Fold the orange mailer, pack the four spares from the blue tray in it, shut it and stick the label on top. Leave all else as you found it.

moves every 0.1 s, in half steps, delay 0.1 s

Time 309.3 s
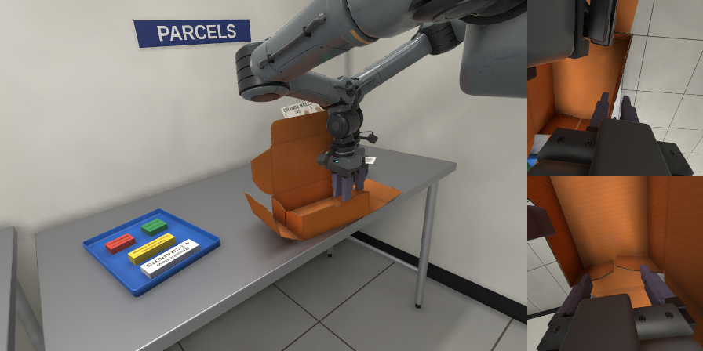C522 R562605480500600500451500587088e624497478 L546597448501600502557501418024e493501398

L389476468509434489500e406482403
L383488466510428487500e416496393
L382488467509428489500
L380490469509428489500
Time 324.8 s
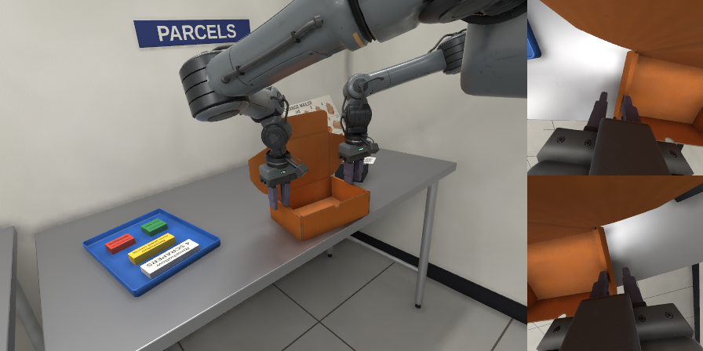C522 R566603482497600506588500548028e637511478 L504603448497600507588499548028e481511378

L498526496499500502500
hold
hold
R503488500 L498488496
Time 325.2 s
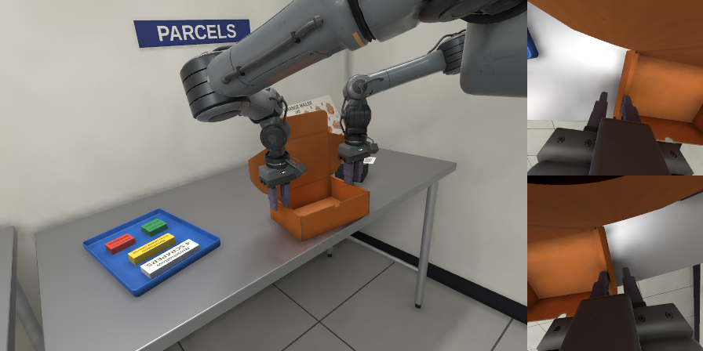C522 R566603482497600504587501548028e637512478 L504603448499600506588498548028e481511378

R504454501504496501540e508460516 L498454493499504504532e484458501
R515434507506466512540e549442528 L496436479500534503500e470424493
R533434516507436520540e597450524 L489438461499566502500e464428475
R547444511507422523540e619462516 L493448447496580502500e467432467
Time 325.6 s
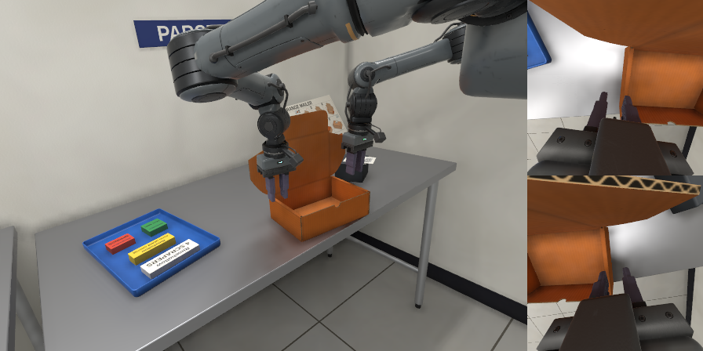C522 R569592483488599506573505569033e648503482 L502592443498600506597500524035e475500375

R544446508508420526540e618466504 L493452444496582502500e471434468
R539446512508420526540e612468495 L489450449496582502500
R540446513506420525532e600470488 L489450449494582501500
R541446512506420525500e588470484 L490450447494582501500e482444464
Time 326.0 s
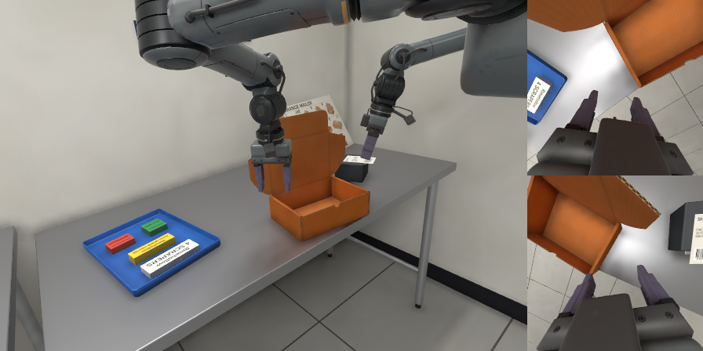C522 R579580485467594497518509598091e673495481 L501581431500600504592501462060e469487367

R541446512508418526500e573470483 L492450448494582501500e484442465
R540446513508418526500 L490450450496582502500e490442464
R539450512507426523500 L489456451496576502500e491446463
R522470507505454514500 L493472470497546500500e495468476
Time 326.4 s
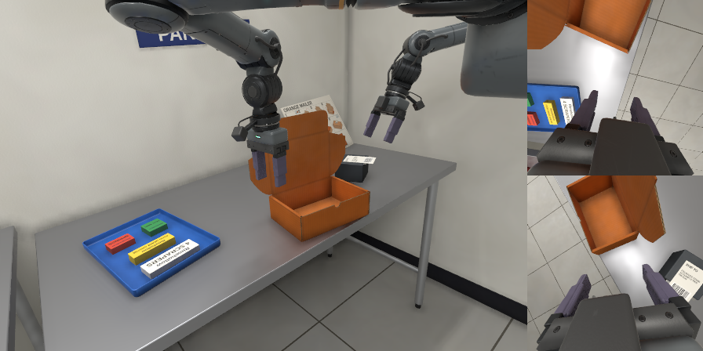C522 R588567488457588479458501591094e686489478 L499570419500600501553501416060e467474359

R506492502
R500502500500498500500 L500500500498502499500
hold
hold
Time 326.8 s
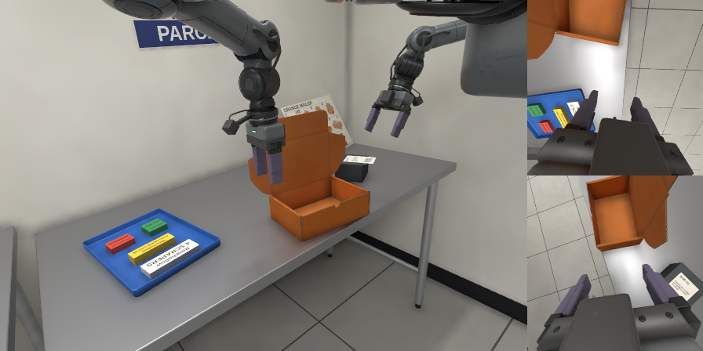C522 R589566488456587477452500588094e687488478 L498569418501600500548500412060e467473358

hold
hold
R500500500 L499500502
L499500504
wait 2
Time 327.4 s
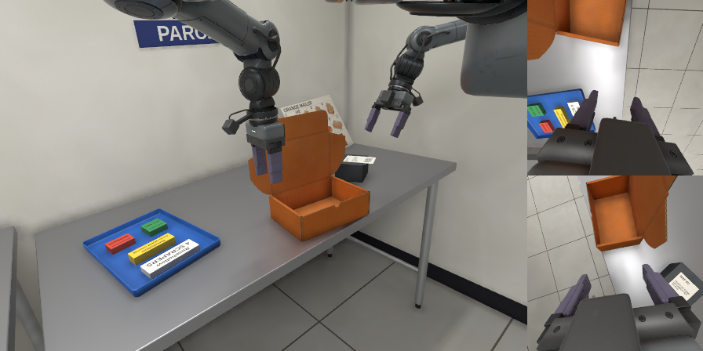C522 R589566488456587477452500588094e687488478 L498569419501600500548500412060e467473358

hold
B499502498
B497507490
B493515478
B490524465
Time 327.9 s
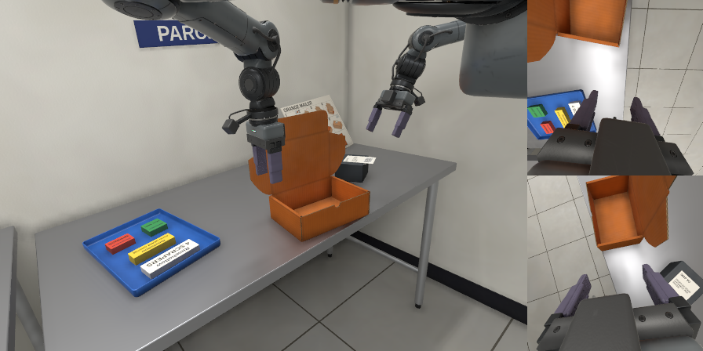C522 R591566486456587478455500589094e688488472 L498569420501600500545500411060e465473360

B487533453
B485540444
B484545437
B483549431
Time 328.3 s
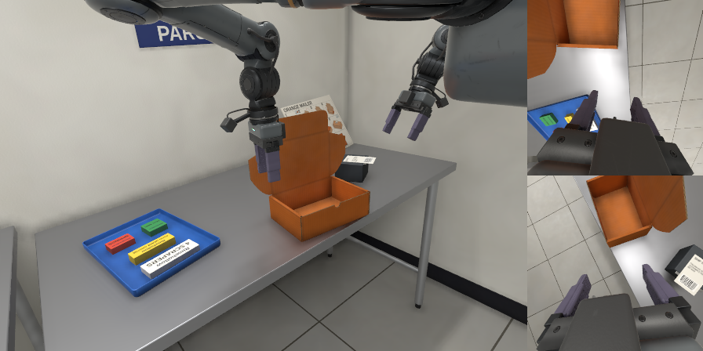C522 R601566473453587486471500596094e695488443 L498569423501600500530499404060e455473370

B482551427
B481552425
B482551426
B482550429
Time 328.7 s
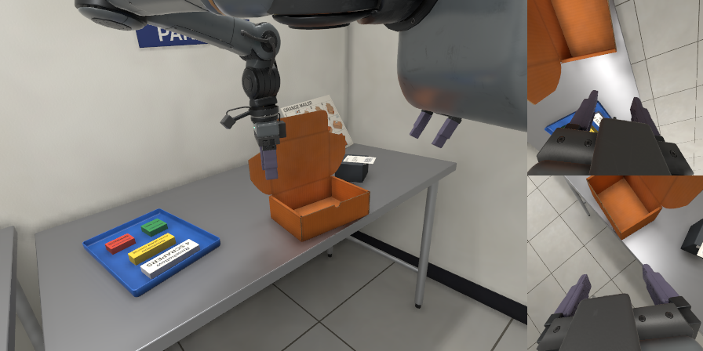C522 R611566453451587497493500600094e695488403 L500569427501600499507499400060e446473386

B483547434
B485541441
B487535450
B490527460
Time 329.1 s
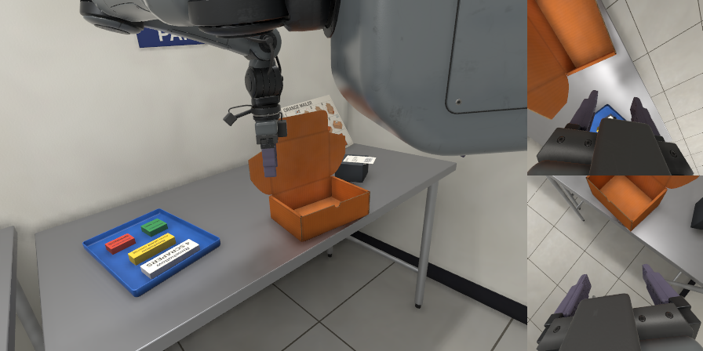C522 R615566435451587506512500599094e689488370 L501569431501600499488499401060e440473400

B493519472
B495511484
hold
hold
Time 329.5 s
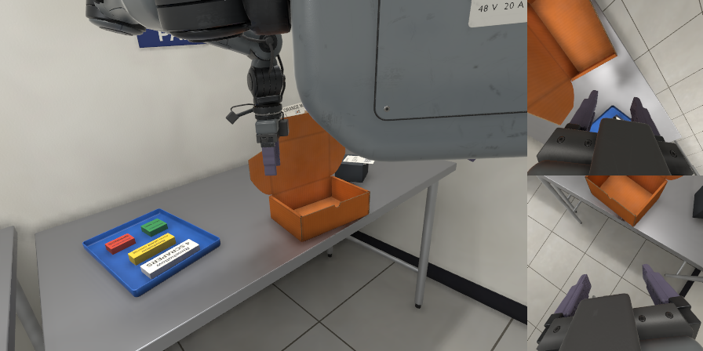C522 R615566430451587509518500598094e686488361 L501569432501600499483499402060e439473404

hold
hold
hold
hold
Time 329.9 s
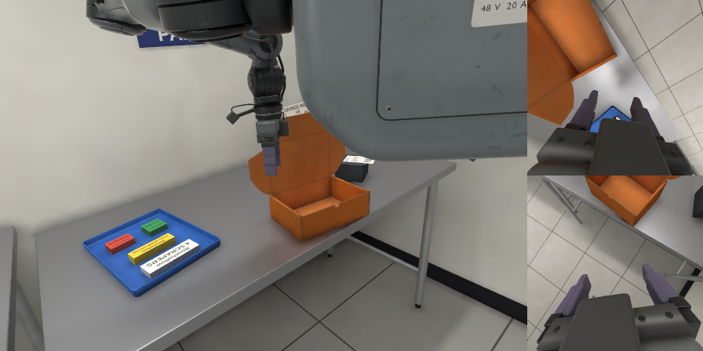C522 R616566430451587509517500598094e686488361 L502569432501600499483500401060e439473404

hold
R500502500 L500502500
R500514500e500514500 L500514500e500514500
R500530500e500530500 L500530500e500530500
R500544497e500542500 L500544497e500542500
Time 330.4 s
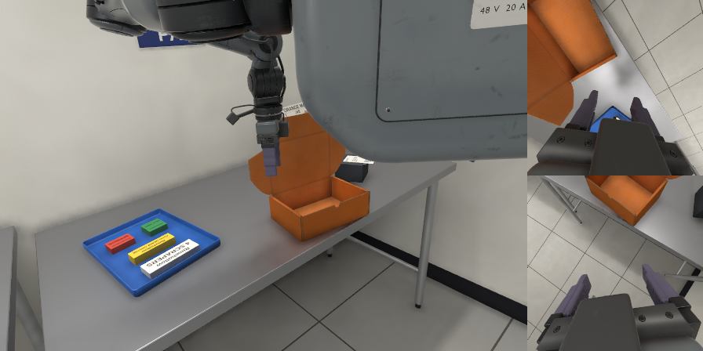C522 R616569430451587509517500598094e686491361 L502571432501600499483500401060e439477404

R500550500e499546502 L500550500e502546501
R500548500e499544502 L500546500e502544501
R500538500e500536500 L500538500e500536500
R502532501e500532500 L500534500e501532498
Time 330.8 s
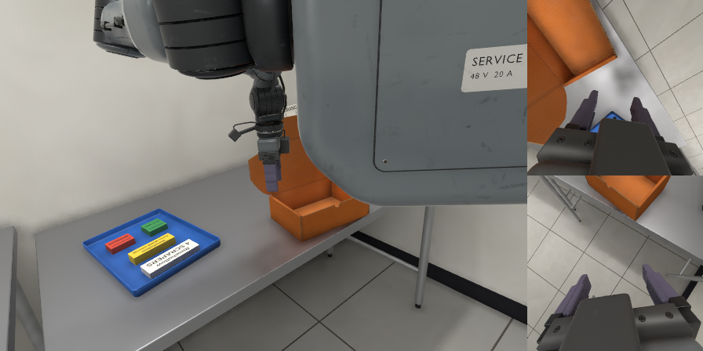C522 R615579430451587509517500599094e685501361 L501581432501600499483500401060e439486404

R502534501e500538500 L500534500e501538498
R500528500e501538498 L500528500e500536497
R498516499 L500514500e497522498
hold
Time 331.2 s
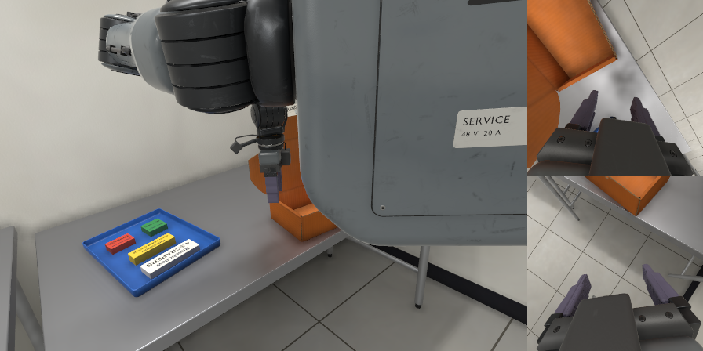C522 R616585430451587509517500598094e686507361 L501588432501600499483499401060e439492404

R500498503
hold
L500502500
L497502500
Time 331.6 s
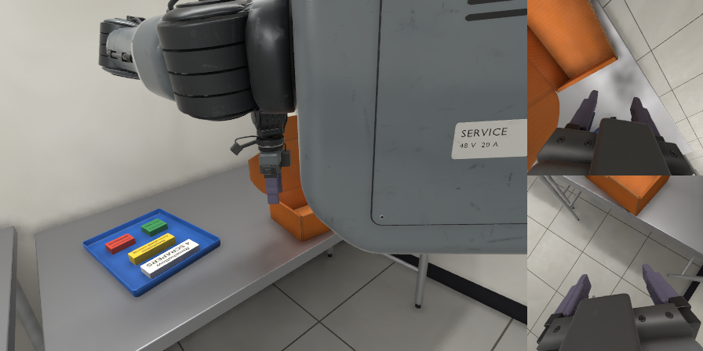C522 R616586430451587509517500598094e686507361 L501588432501600499483500401060e439493404

L464508505
L421514510
L399518513
L396518514
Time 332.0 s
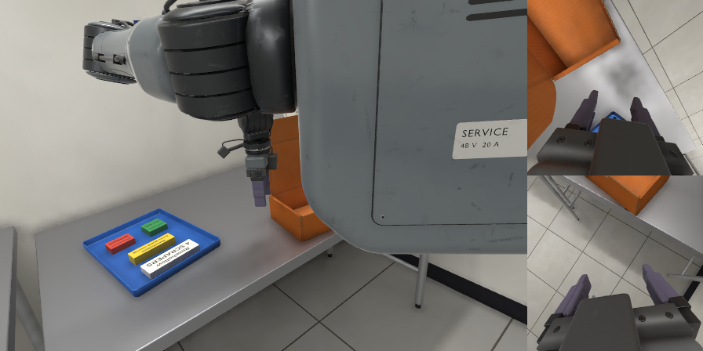C522 R615586430451587509517500598094e686507361 L487591434501600499483499401060e430495397

L399518516500502500500e452502451
L398516518502506501525
L404512520502530504500
L411512518501556508500
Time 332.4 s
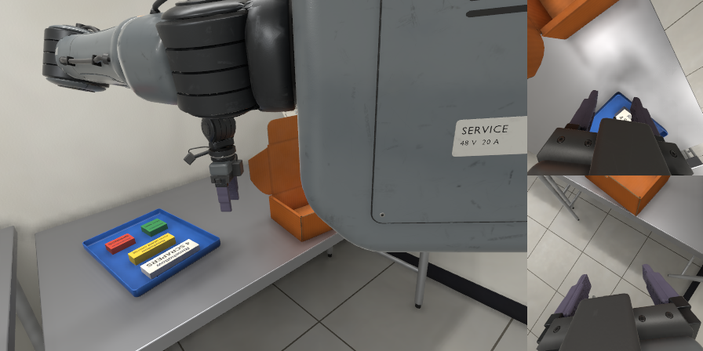C522 R616586430451587509517500598094e686507361 L465594438500600500473500404060e421496387

L417510520506570509500
L416508521507574508500
L415508523507574508500
L416506524508574509500
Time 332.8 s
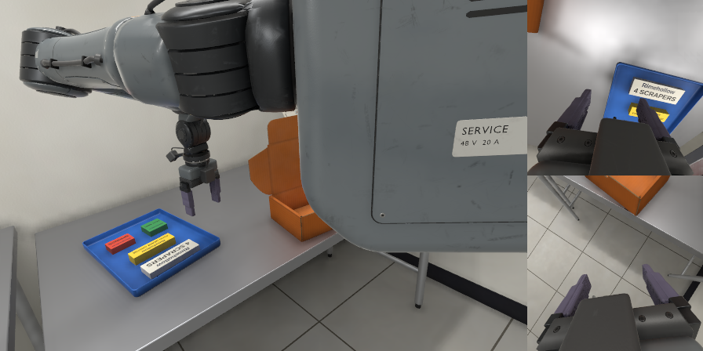C522 R616586430451587509517500598094e686507361 L446596442495600505427500432085e417497381

R500500500 L418506525510574507500
L416508524509574504500
L416506524510574503500e479518461
L418506525512574501500e483518467
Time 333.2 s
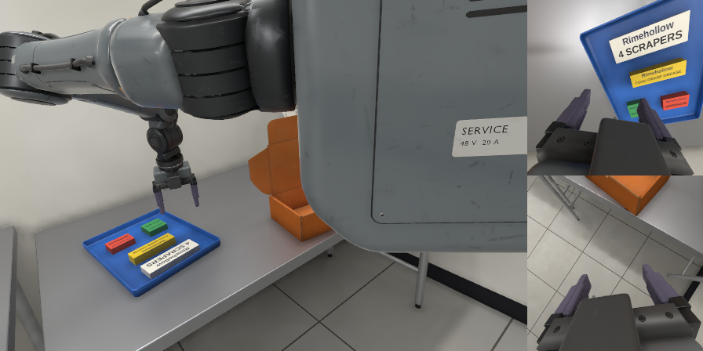C522 R616586430451587509517500598094e686507361 L427597448497599515402500482085e412499372

L416506524510574500500
L415506526510574500500
L417508527511574499500
L419512526510574497500
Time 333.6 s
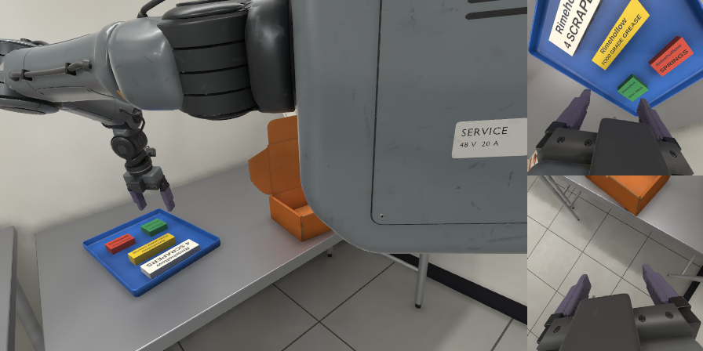C522 R616586430451587509517500598094e686507361 L409599454509597521407500537085e412501371

L439530531508562496500
L463550535507546498500
L485542523504526498500
hold
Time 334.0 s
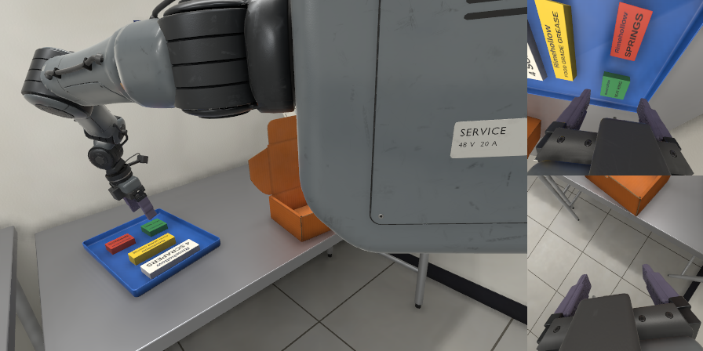C522 R616586430452587509517500598094e686507361 L400607460519596520426500568085e419506384

L497502500
hold
L502504501499500502492
L514530505
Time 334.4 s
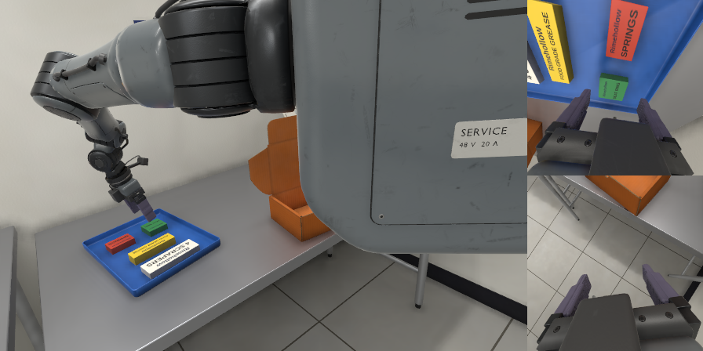C522 R616586430451587509517500598094e686507361 L399608460519596520426500568085e420506385

L526562509
L521564509
L509548504503498500474
L500526500
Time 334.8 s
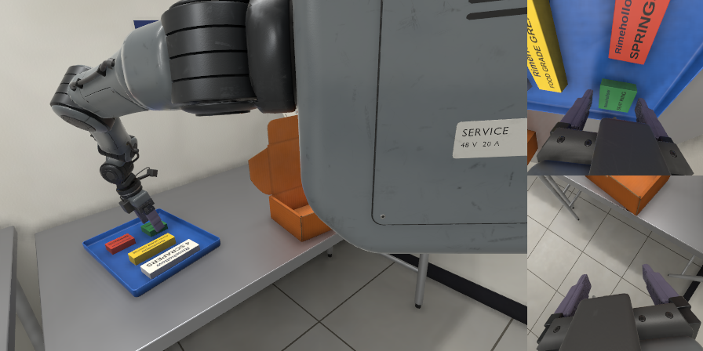C522 R616586430452587509517500598094e686507361 L403620462519596520426500567063e423513388

L497510498
hold
L498506499499500502500
hold
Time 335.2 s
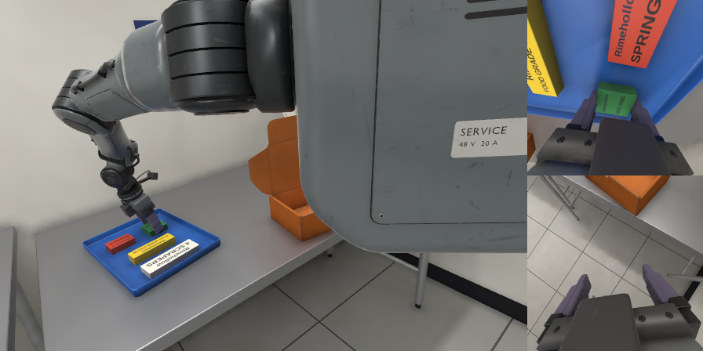C522 R616586430451587509517500598094e686507361 L403620462519596521426500567059e423514388

hold
L498460496500500500497
L503418492500498500500
L524412485500490500500
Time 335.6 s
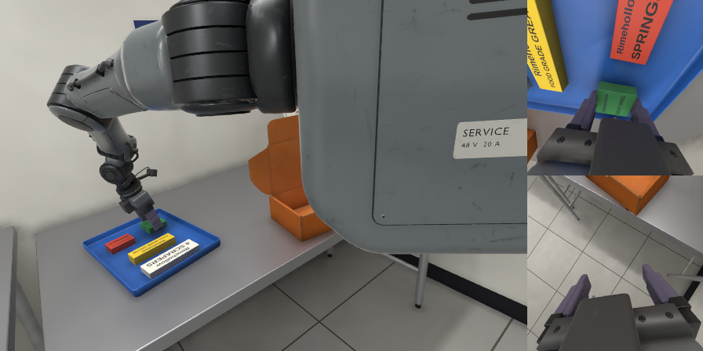C522 R616586430451587509517500598094e686507361 L403612461519596521425500567059e420508385

L551432476499482502500
L574456469500472500500
L583476468500466500500
L584486469498464499500
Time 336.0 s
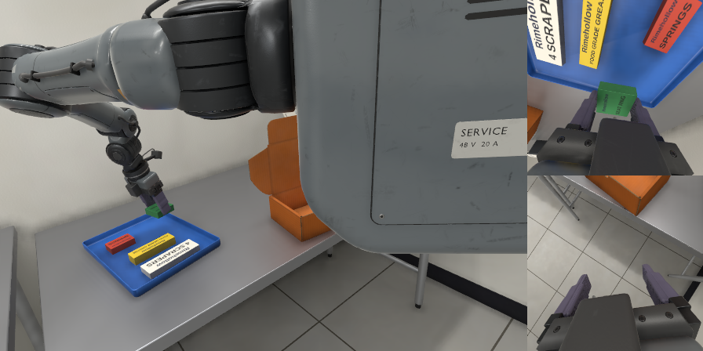C522 R616586430451587509517500598094e686507361 L415602456514596524415499553059e413503373

L586486470498464499500
L584488469500464500500
L583490468500464500500
L584490469500464497500
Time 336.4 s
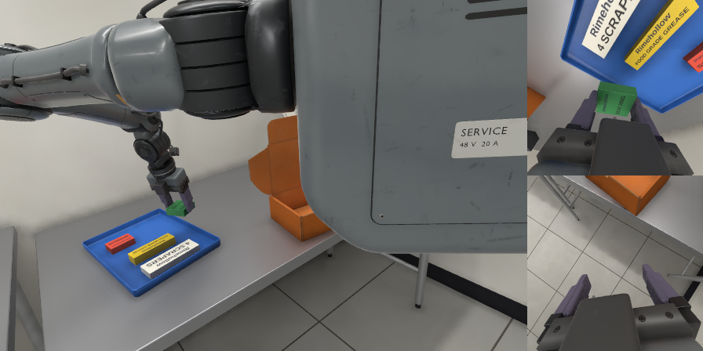C522 R616586430451587509517500598094e686507361 L436598448506596527403499525059e409503365

L584488469500464497500
L584490469500464500500
L585490472500464500500
L588492477498464499500e526492558
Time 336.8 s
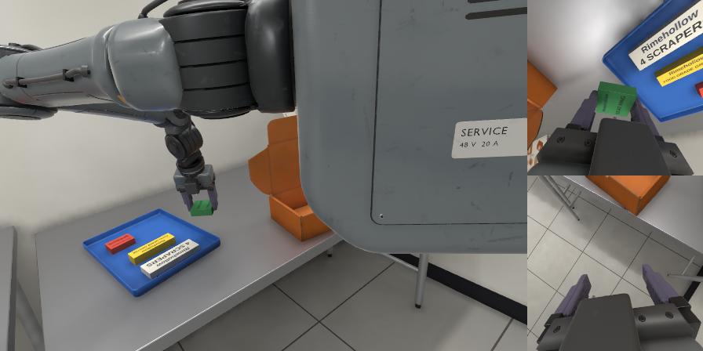C522 R616586430451587509517500598094e686507361 L455596441499596528400500497059e411503369

L589494482498464499500e538490572
L589494490500464500500e547490584
L589498492500462500500
L591498499500462500500
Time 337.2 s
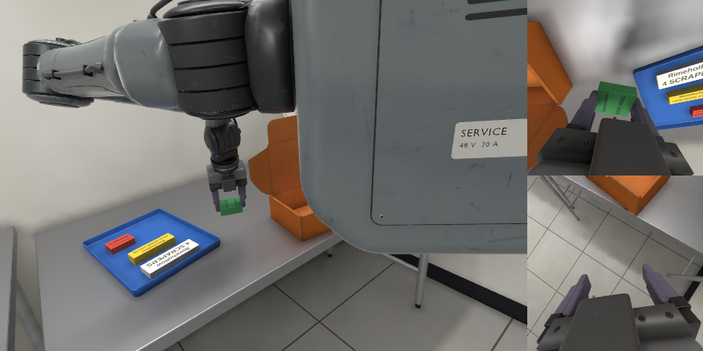C522 R616586430451587509517500598094e686507361 L475595438491596527405500470059e421501387

L592500505498464499500e586492596
L596500510498476499500e594478587
L599500518500488500500e605468580
L599500525e606474569
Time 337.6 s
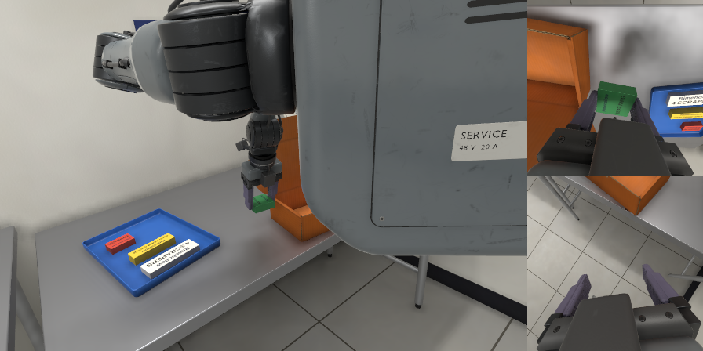C522 R616586430451587509517500598094e686508361 L496595440487596524412500453059e442497406

L598500533500498500500e603490556
L599502535e599500545
L599502535
L600500537e601494529
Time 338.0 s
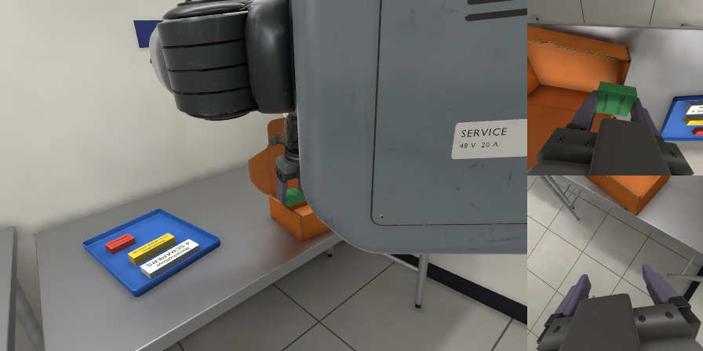C522 R616586430451587509517500598094e686508361 L518595448486596524412500452059e464496417

L596504539e604486522
L590516544e599506515
L577528541e584524509
L543520526
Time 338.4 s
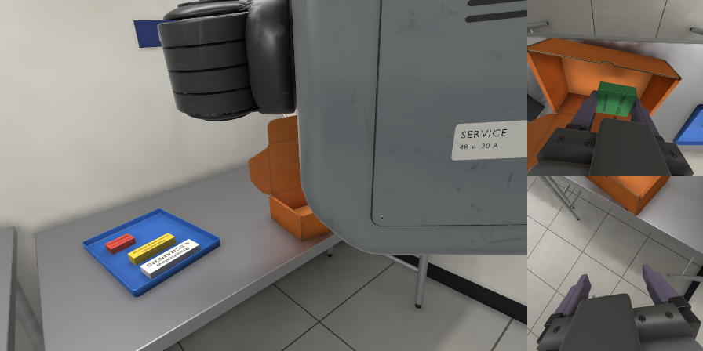C522 R616586430451587509517500598094e686508361 L538599457486596524412500452059e486497421

L514506508
L499500502
L497500500
hold
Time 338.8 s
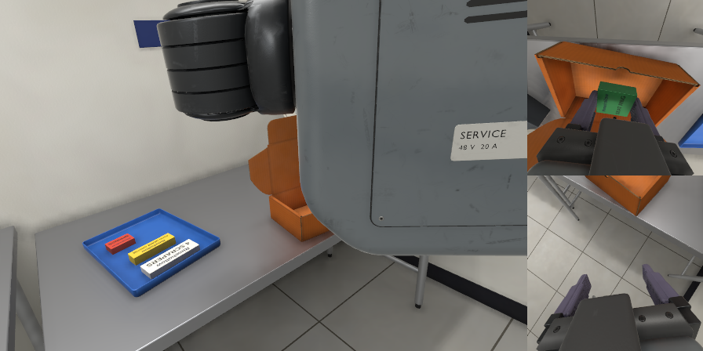C522 R615586430451587509517500598094e686508361 L540600458486596524412500452059e489498421

hold
hold
L499498502
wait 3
L501538498
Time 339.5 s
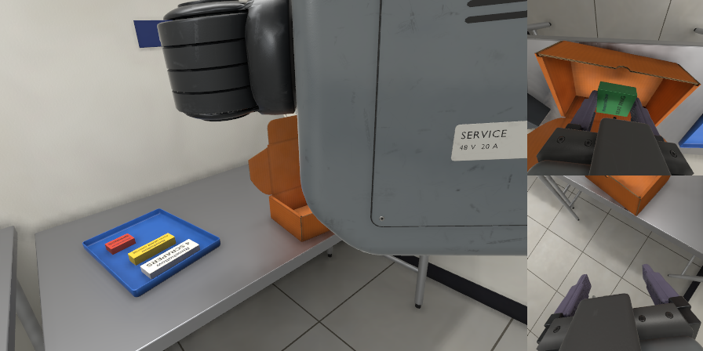C522 R616586430451587509517500598094e686508361 L540599458487596524412500452059e488498421

L504574498
L502586497
L500578500
L498558503
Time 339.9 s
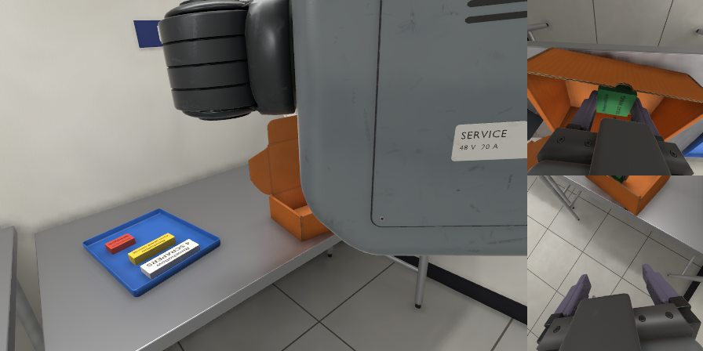C522 R616586430451587509517500598094e686508361 L540612458486596524412500452059e491506421

L498536503500500500511
L498516503
hold
hold
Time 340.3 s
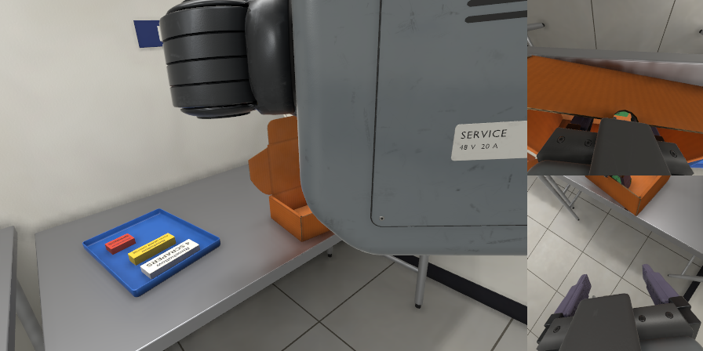C522 R616586430451587509517500598094e686508361 L540621458486596524412499452059e493512420

hold
hold
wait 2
L501452498e492464504
L501406496e481434505
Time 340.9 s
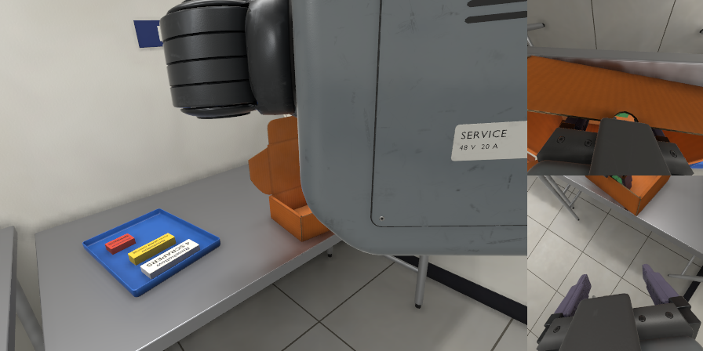C522 R616586430451587509517500598094e686508361 L539620458486596524412499452070e492509420

Re500494500 L486394492e462428504
L465406483
L435436470
L414462462
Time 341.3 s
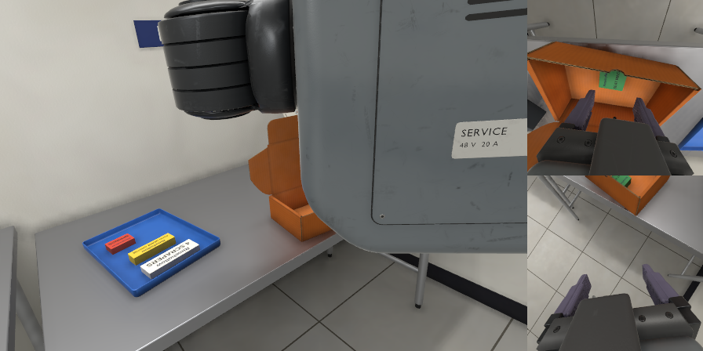C522 R616586430451587509517500598094e686507361 L535598455487596524412500452070e480495420

L400484459
L398494459
L399498458500502500500e403486466
L399498461500506500500
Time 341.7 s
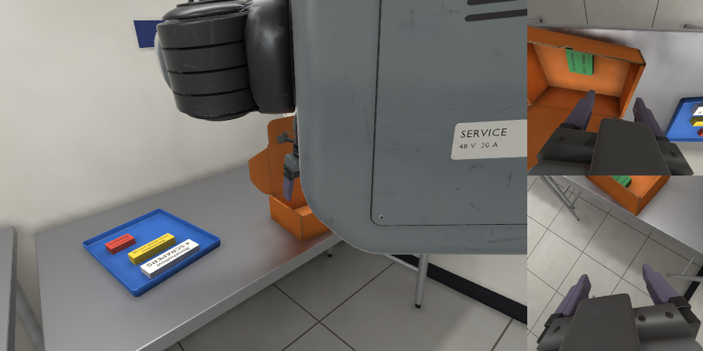C522 R616586430451587509517500598094e686507361 L513595447487596524412500452070e457492414

L397500467500516500500
L393500471499526502500
L394500477497530500500
L394500484498532499500e388526399
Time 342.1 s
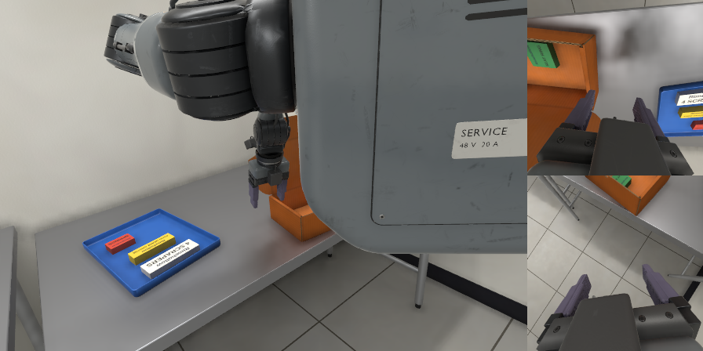C522 R616586430451587509517500598094e686507361 L492595440489596526407500463070e439492404

L390502492500532500500e398530389
L388502495502530501500e413534386
L390502496500530500500
L390504496500532500500
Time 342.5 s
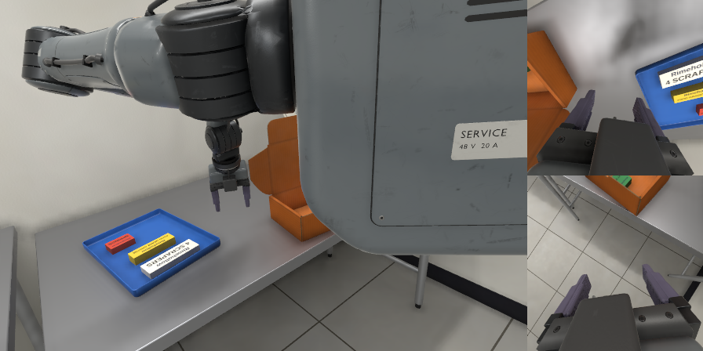C522 R616586430451587509517500598094e686507361 L465595438497596527401500488070e413499374

L392504496500532500500
L392504493500532500500
L391506495502532501500
L391508495502532501500
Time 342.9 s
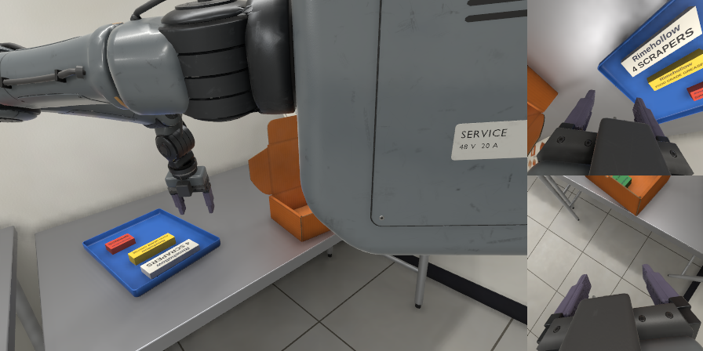C522 R616586430451587509517500598094e686507361 L441596436504596527401500513070e406503354

L392506493500532500500
L391504495500530500500
L391506495500530500500
L392506496502532501500
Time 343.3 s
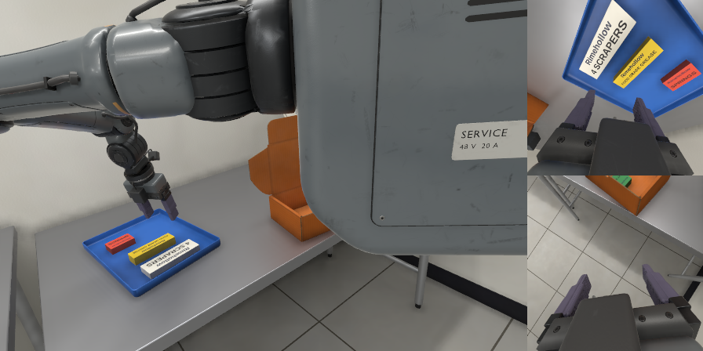C522 R616586430451587509517500598094e686507361 L417597435510596526406501535070e405505348

L391506495500532503500
L392508493499532502500
L392508496500530500500
L396512498500528500500
